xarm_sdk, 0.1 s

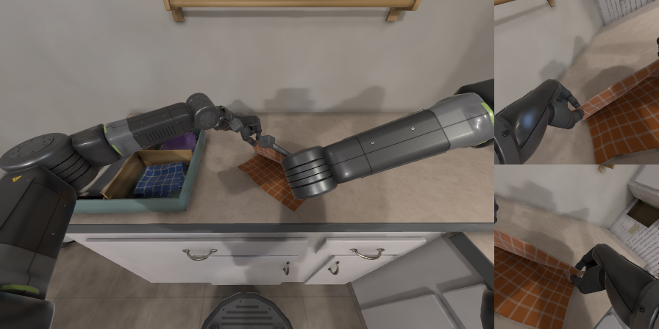R 418 -173 90, 33 -8 -94, 68 -67 29, 0, tips 15 41 123, 16 54 124, 7 45 63, -10 43 56, -22 42 51. L 564 -28 90, 10 -31 -95, -68 68 -29, 0, tips 17 -40 123, 16 -54 124, 7 -45 63, -10 -43 56, -22 -42 51. Base. Head 0 42. Camera 92 0 434, 72 0 -69, 0 -100 0
right.set_servo_cartesian([418.4, -172.9, 89.7, 162.7, -9.5, 48.0])
right.set_gripper_position(0)
right.move_thumb(15.1, 40.7, 122.7)
right.move_index(16.5, 53.9, 124.1)
right.move_middle(6.6, 44.9, 62.5)
right.move_ring(-10.0, 42.8, 55.9)
right.move_little(-21.9, 42.1, 51.0)
left.set_servo_cartesian([563.9, -27.9, 90.3, -162.8, -7.9, -137.4])
left.set_gripper_position(0)
left.move_thumb(17.4, -40.4, 123.0)
left.move_index(16.5, -54.5, 123.8)
left.move_middle(6.5, -44.7, 62.5)
left.move_ring(-10.1, -42.7, 56.0)
left.move_little(-21.9, -42.0, 51.2)
base.move(0.0, 0.0, 0.0)
head.move(0.1, 42.0)

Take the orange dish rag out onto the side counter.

right.set_servo_cartesian([407.1, -163.7, 77.0, 159.2, -9.3, 48.1])
right.move_thumb(16.3, 53.0, 117.9)
right.move_index(18.6, 41.5, 118.9)
right.move_middle(6.6, 44.9, 63.1)
right.move_ring(-10.5, 42.3, 56.5)
right.move_little(-21.3, 41.6, 51.4)
left.set_servo_cartesian([553.5, -18.6, 77.5, -159.3, -7.8, -138.4])
left.move_thumb(16.6, -52.6, 118.3)
left.move_index(18.5, -42.9, 119.2)
left.move_ring(-10.6, -42.2, 56.4)
left.move_little(-21.3, -41.2, 51.8)
base.move(0.0, 0.2, 0.0)
